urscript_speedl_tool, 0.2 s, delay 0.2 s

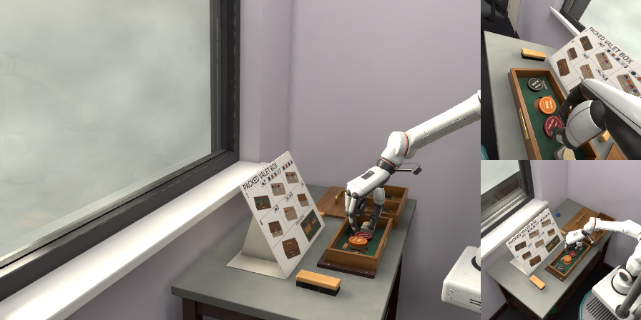R 410 635 1462, 1 100 -4, -97 0 -24, 17, tips 21 40 177, 21 96 179, 9 62 106, -14 57 94, -30 55 85. Base. Camera 703, 0 27 96, 100 -1 0

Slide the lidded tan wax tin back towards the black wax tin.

speedl(in_tool([0.082, 0.083, -0.016, -0.06, -0.08, -0.22]), a=5)
rq_move(175)
set_thumb([0.001, -0.005, 0.000])
set_index([0.000, 0.005, 0.003])
set_middle([0.000, 0.000, 0.000])
set_ring([0.000, 0.000, 0.000])
set_little([0.000, 0.000, 0.000])
set_base([0.000, 0.000, 0.00])
